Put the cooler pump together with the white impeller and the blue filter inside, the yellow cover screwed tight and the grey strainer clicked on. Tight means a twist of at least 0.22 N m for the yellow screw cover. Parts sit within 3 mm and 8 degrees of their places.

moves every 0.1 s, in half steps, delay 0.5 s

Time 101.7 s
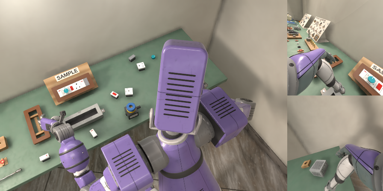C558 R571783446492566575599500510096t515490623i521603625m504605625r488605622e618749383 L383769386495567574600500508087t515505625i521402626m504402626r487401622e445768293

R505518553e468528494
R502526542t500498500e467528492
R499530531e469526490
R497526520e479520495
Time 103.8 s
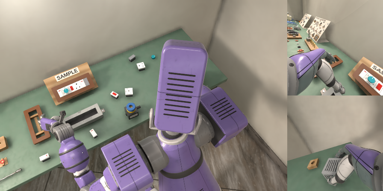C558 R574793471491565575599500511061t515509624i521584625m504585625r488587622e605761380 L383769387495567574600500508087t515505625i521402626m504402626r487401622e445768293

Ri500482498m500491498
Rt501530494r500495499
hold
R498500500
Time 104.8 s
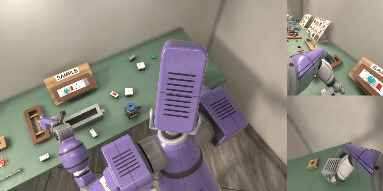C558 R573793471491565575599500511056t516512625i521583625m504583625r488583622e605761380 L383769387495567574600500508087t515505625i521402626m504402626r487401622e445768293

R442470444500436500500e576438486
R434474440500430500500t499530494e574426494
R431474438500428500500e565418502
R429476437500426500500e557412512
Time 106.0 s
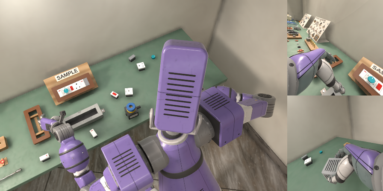C558 R541777442430566529538499593056t515511625i521582625m504583625r488583621e633730380 L383769387495567574600500508087t515505625i521402626m504402626r487401622e445768293

R460482471501462502500
R475488484500474500500
R487494493500486500500
hold
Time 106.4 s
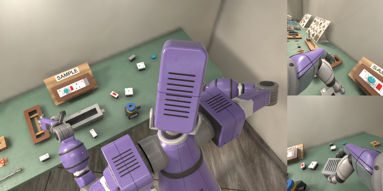C558 R526773428426566490486500599056t515511625i521582625m504583625r488583621e633719387 L383769387495567574600500508087t515505625i521402626m504402626r487401622e445768293

hold
R500500500
hold
hold
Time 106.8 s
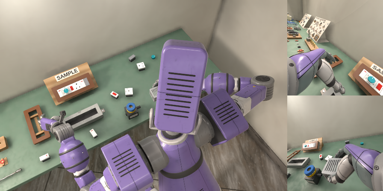C558 R517769421432566469458500591056t515511625i521582625m504583625r488583621e629718393 L383769387495567574600500508087t515505625i521402626m504402626r487401622e445768293

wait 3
R491500496
R480500491
R465500485
R451500480500500502500
R436500474
R427500470498498501500
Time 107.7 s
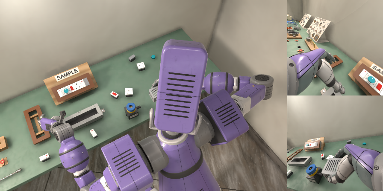C558 R516769420432566467456499590056t515511625i521582625m504583625r488583621e629718394 L383769387495567574600500508087t515505625i521402626m504402626r487401622e445768293

R423500469497498503500e437572513
R421500468e434568510
R427504470500500502500
R438506474
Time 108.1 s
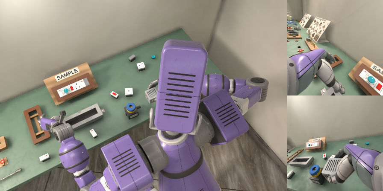C558 R509769417432565467456499590056t515511625i521582625m504583625r488583621e625726395 L383769387495567574600500508087t515505625i521402626m504402626r487401622e445768293

R453514480
R467518486500500502500
R482526491
R491528496
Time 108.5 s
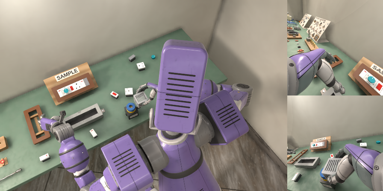C558 R494769411431564465455500589056t515511625i521582625m504583625r488583621e613741397 L383769387495567574600500508087t515505625i521402626m504402626r487401622e445768293

R498528500
R500524500
R500518500
R500512500
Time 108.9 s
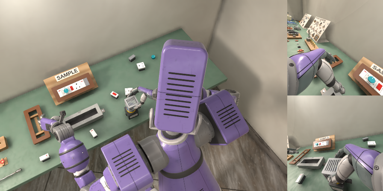C558 R483772407431563465455500589056t515511625i521582625m504583625r488583621e602751396 L383769387495567574600500508087t515505625i521402626m504402626r487401622e445768293

hold
hold
hold
R500502500t502535492i499479497m501490499r501495500
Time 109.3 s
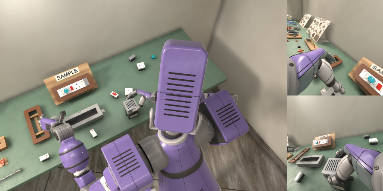C558 R482777406430563465455500589056t515511625i521582625m504583625r488583621e601754394 L383769387495567574600500508087t515505625i521402626m504402626r487401622e445768293

R502504500499500498500t502536491i499478496
R502506499m500489498r501494500
R500508500t502536491
R500508500
R502508499500496498500
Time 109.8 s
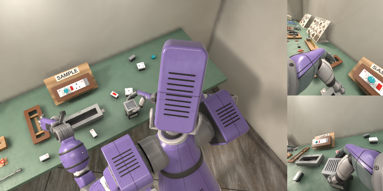C558 R482779406430563465455500589056t515512625i521582625m504583625r488583621e601754394 L383769387495567574600500508087t515505625i521402626m504402626r487401622e445768293

R500506498
R499506498500500500500
R499506498498504500500
R498506500498506500500
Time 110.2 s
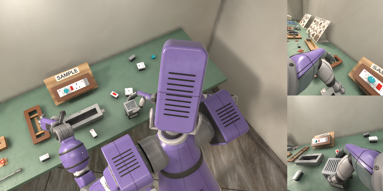C558 R482780406431563465455501589056t515512624i520582625m504583625r488583622e601754393 L383769387495567574600500508087t515505625i521402626m504402626r487401622e445768293

R500506500
R501508502499504498500
hold
R503506503
